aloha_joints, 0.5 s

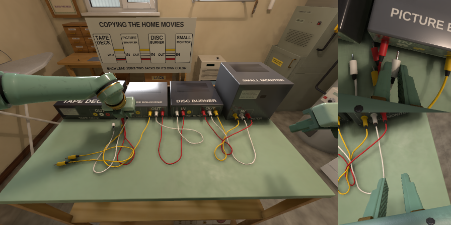R joints 136 90 -109 134 113 -100 75, 427 -378 174, 45 -1 -89, 0 -100 1, 22. L joints 112 37 -112 99 -128 75 -132, 603 187 64, 42 1 -91, 2 -100 0, 12. Torso joints 270. Base. Head 0 41. Camera 179 0 452, 75 0 -66, 0 -100 0
[1.946, 0.646, -1.947, 1.723, -2.240, 1.309, -2.300, 0.11, 2.367, 1.566, -1.904, 2.331, 1.973, -1.741, 1.302, 0.20, 0.270, 0.000, 0.000, 0.000, 0.000, 0.722]

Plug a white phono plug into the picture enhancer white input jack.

[1.914, 0.626, -1.954, 1.711, -2.271, 1.285, -2.267, 0.00, 2.367, 1.567, -1.903, 2.331, 1.973, -1.740, 1.301, 0.20, 0.270, 0.000, 0.000, 0.000, -0.001, 0.722]
